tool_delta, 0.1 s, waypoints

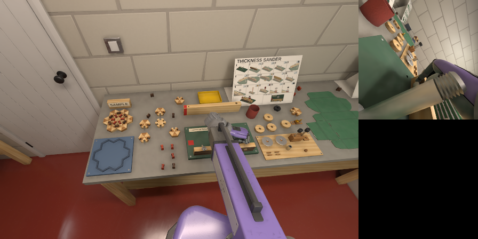R 345 783 435, 38 85 -36, 92 -39 4, 0, tips 15 34 121, 16 64 123, 6 34 81, -8 30 74, -17 31 64. Base. Camera 829, 0 80 60, 100 0 0

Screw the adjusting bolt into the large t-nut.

R500504501551497478503t500497500i500503500m500500500r500500500l500500501 B500500500
